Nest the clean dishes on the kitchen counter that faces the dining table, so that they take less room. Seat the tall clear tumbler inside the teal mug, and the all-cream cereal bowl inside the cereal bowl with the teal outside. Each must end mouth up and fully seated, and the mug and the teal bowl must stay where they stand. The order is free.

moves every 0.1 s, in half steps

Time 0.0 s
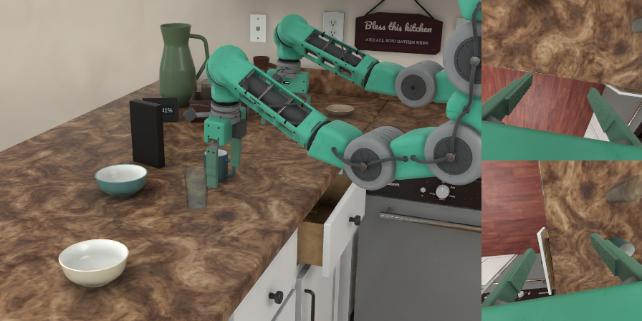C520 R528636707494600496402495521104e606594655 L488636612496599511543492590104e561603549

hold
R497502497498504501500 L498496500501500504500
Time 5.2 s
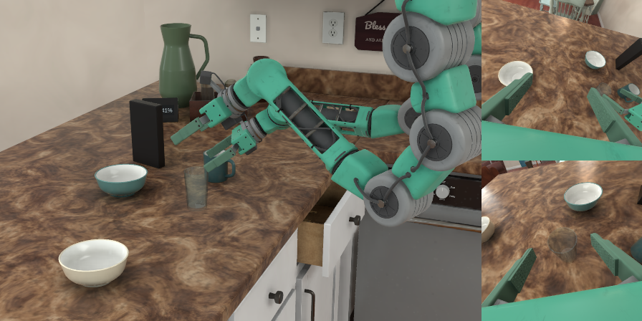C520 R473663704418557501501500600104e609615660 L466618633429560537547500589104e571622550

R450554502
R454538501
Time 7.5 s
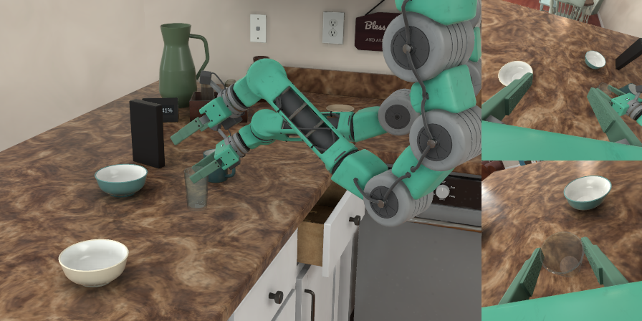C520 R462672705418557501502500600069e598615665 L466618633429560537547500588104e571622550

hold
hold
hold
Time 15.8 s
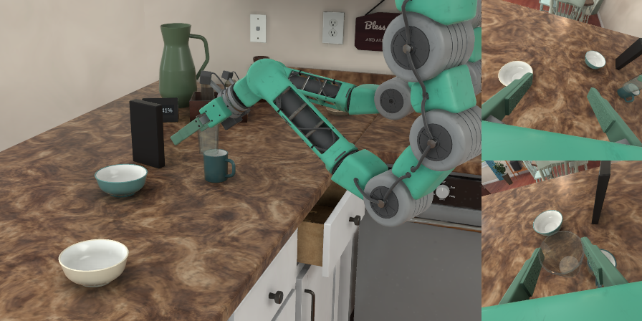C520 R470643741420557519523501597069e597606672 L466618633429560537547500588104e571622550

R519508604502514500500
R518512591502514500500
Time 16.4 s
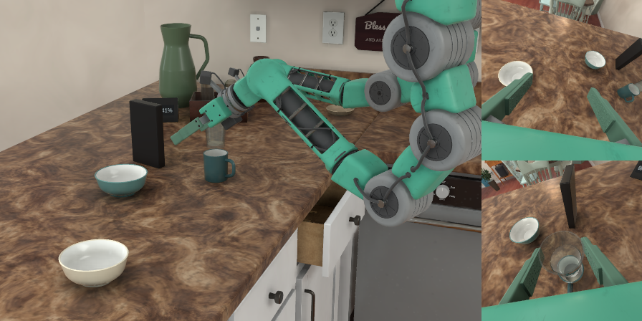C520 R474646761423557527533500594069e593604680 L466618633429560537547500588104e571622550

R500498500
hold
hold
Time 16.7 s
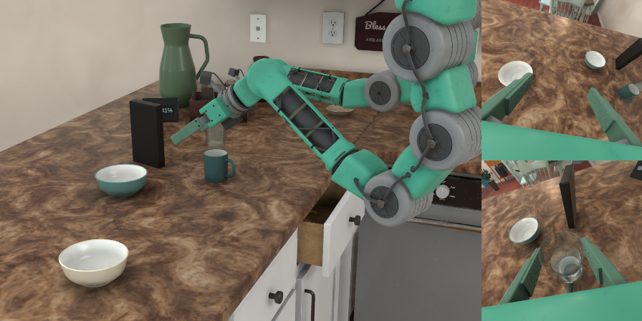C520 R474646761423557527533500594069e593604680 L466618633429560537547500588104e571622550

R500508498
R499522498
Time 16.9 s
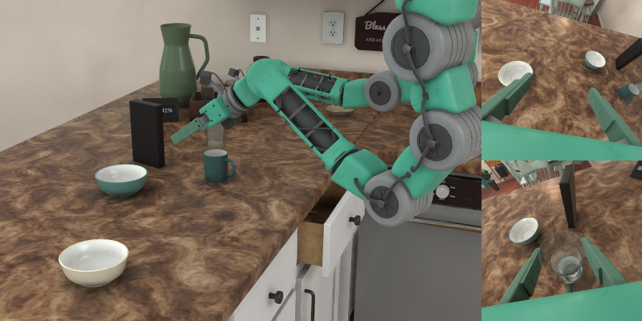C520 R474647761422557527533500594069e593604680 L466618633429560537547500588104e571622550

R499542496
R499556498
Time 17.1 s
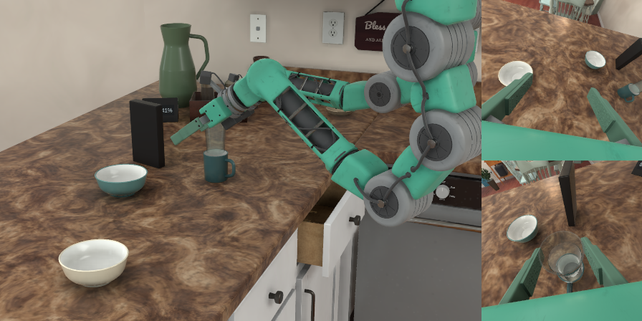C520 R474651761422557527533500594069e593605680 L466618633429560537547500588104e571622550

R500566498
R500570500
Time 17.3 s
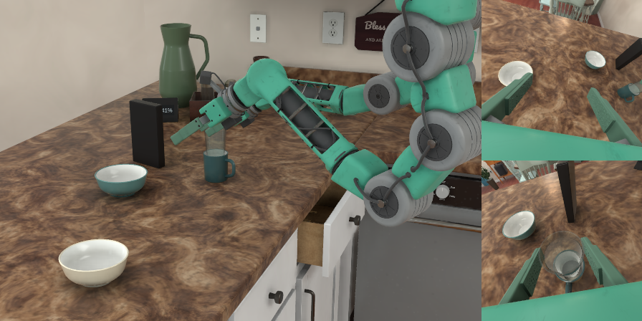C520 R474658761422557527533500594069e592606681 L466618633429560537547500588104e571622550

R500566500
R500560500
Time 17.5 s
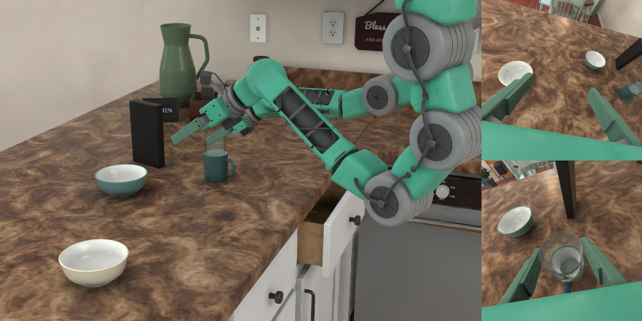C520 R474665761422557527533500594069e591607681 L466618633429560537547500588104e571622550

R502546500
R502532500
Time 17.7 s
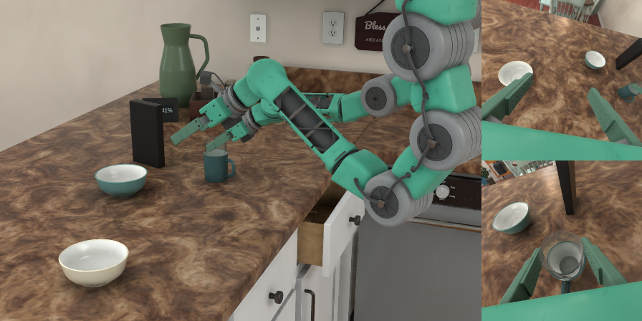C520 R474669761422557527533500594069e591608682 L466618633429560537547500588104e571622550

R500522500
R500518500
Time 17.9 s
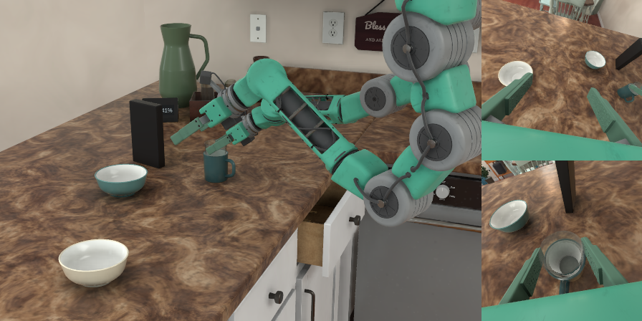C520 R474671761422557527533500594069e590609682 L466618633429560537547500588104e571622550

hold
hold
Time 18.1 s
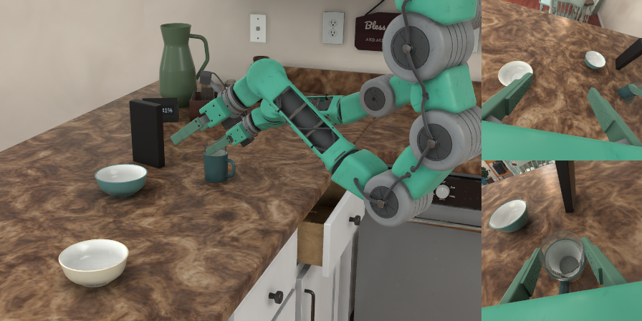C520 R474672761422557527533500594069e590609682 L466618633429560537547500588104e571622550

hold
R500504498500500500535
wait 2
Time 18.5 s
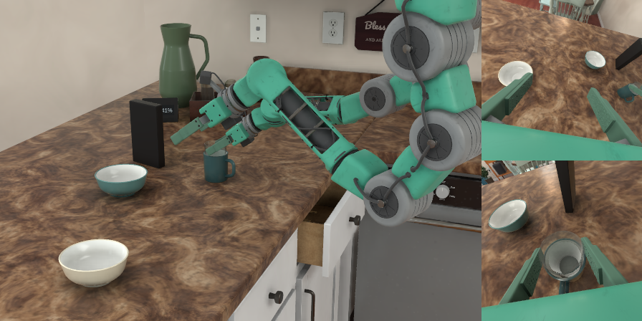C520 R474672761422557527533500594069e590609682 L466618633429560537547500588104e571622550

hold
hold
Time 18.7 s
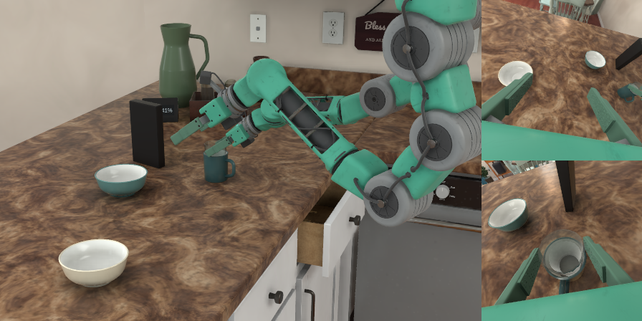C520 R474672760423557527533500594080e590609682 L466618633429560537547500588104e571622550

R500498502
hold
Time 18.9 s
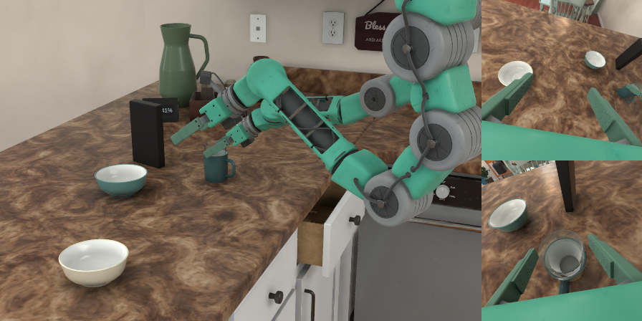C520 R474672761422557527533500594098e590609682 L466618633429560537547500588104e571622550

hold
hold
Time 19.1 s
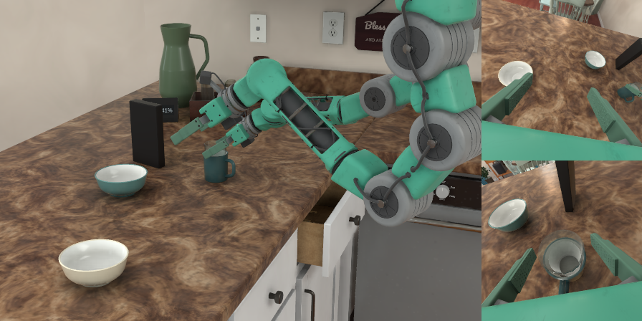C520 R474672761422557527533500594104e590609682 L466618633429560537547500588104e571622550

hold
R507490498500500500460
R518478494500500500460
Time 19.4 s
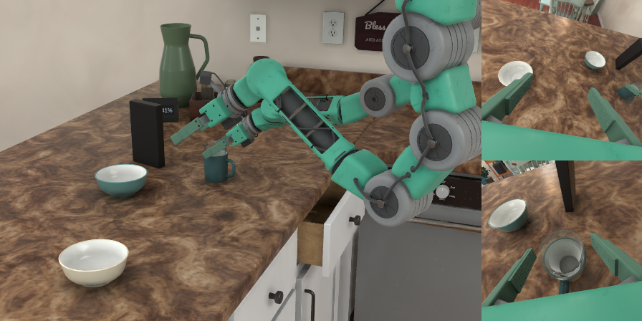C520 R474672761422557527533500594104e591609682 L466618633429560537547500588104e571622550

R534460488500500500460
R544448480
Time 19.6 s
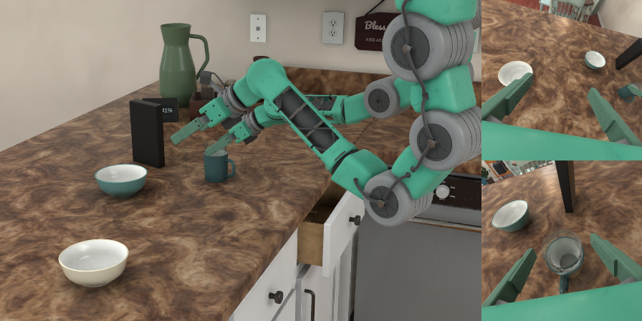C520 R477668759422557527533500594099e594610680 L466618633429560537547500588104e571622550

R540448465506494500460
R525464451511486499460
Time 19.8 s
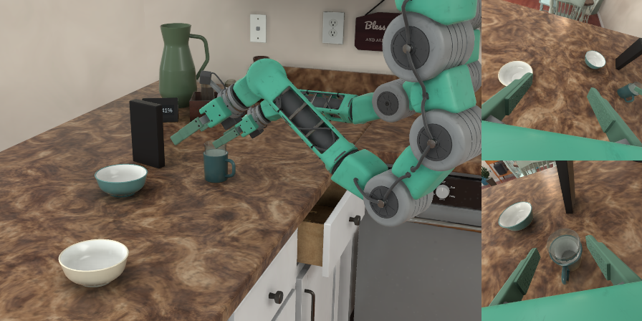C520 R482663757422557527532499595082e599610675 L466618633429560537547500588104e571622550

R501486432517478498460
R484502424521472497462
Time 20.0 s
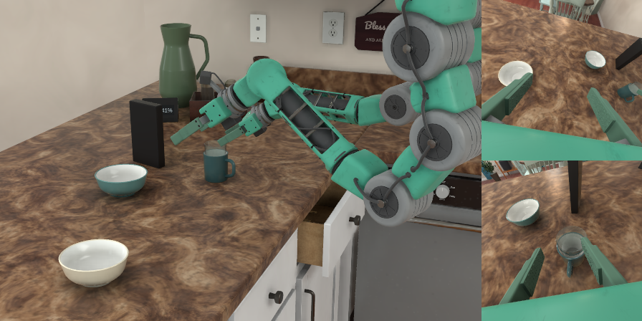C520 R483661751421556525526493596064e602612672 L466618633429560537547500588104e571622550

R474514417525470498500
R474516417525470498500
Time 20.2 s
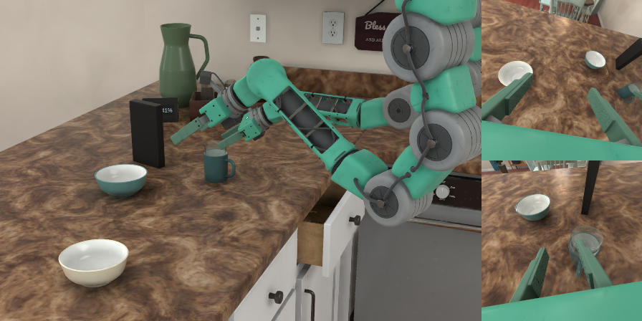C520 R480662743419555521516485598046e603613669 L466618633429560537547500588104e571622550

R474516417525470498500
R475514421523472498500
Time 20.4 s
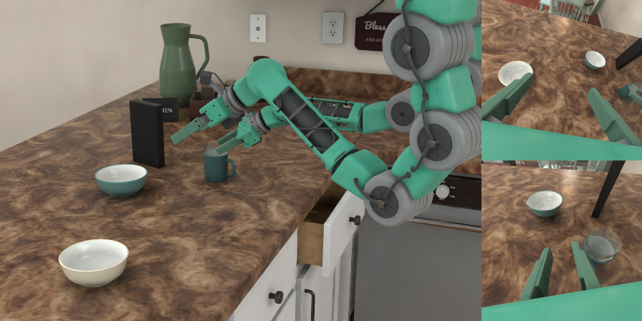C520 R478664734418554518506476597035e604614667 L466618633429560537547500589104e571622550

R481512437519478499500
R487508455513484499500
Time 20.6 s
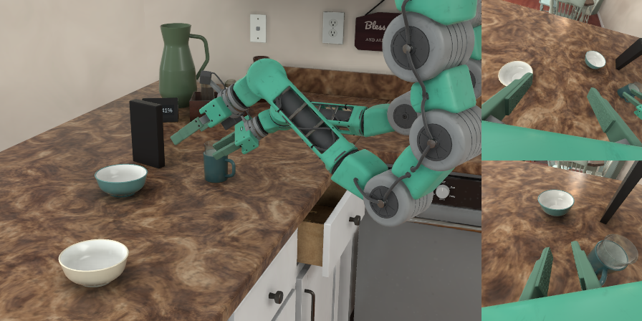C520 R475665727417553515498469595035e605615665 L466618633429560537547500589104e571622550

R493504480
hold
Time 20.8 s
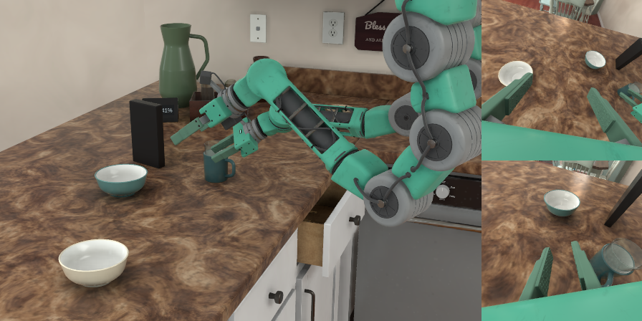C520 R474665725416553514494467594035e605616665 L466618633429560537547500588104e571622550

R500500500
hold
hold
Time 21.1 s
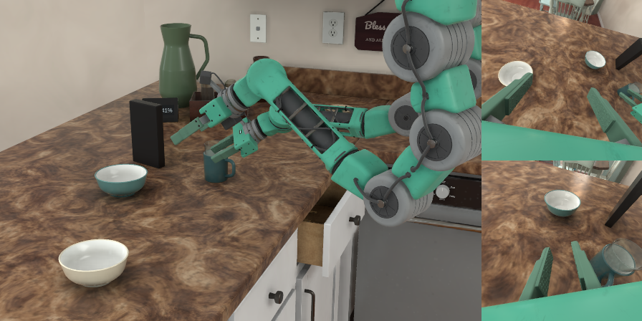C520 R474665725416553513494467594035e605616665 L466618633429560537547500588104e571622550

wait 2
B500499505
B499498515
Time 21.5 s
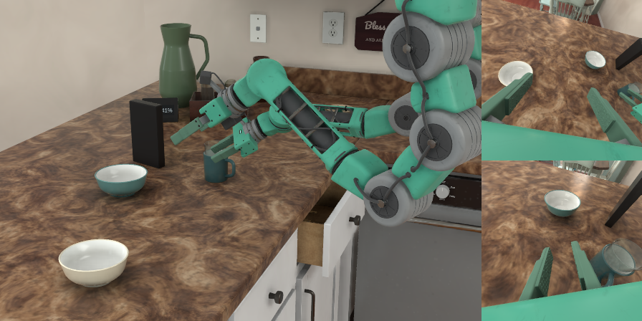C520 R474665724416553513494467594035e605616665 L466618633429560537546500589104e571622550

B499497526
B498496537
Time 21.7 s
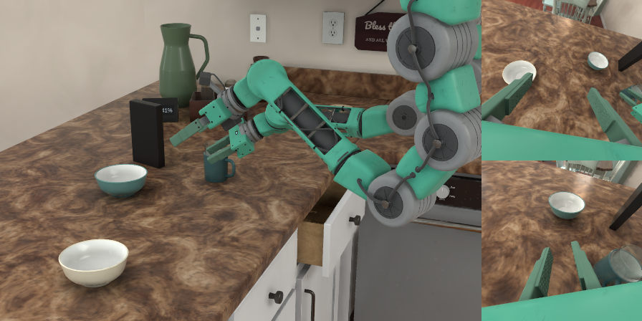C520 R470665721416553510491467594035e603616665 L466618629428560535543500590104e574622550

B498495547
B497494557
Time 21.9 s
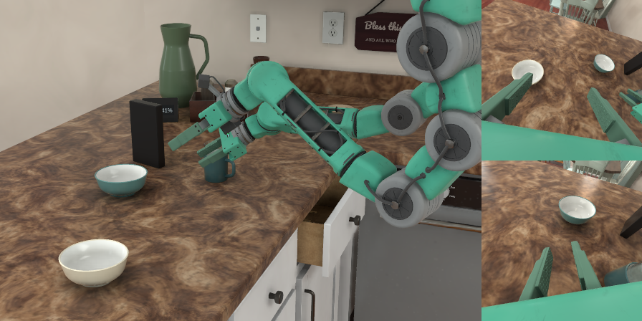C520 R463665713415553505485467593035e599616666 L465618621426560530537500593104e578622549

B497493564
B497492570
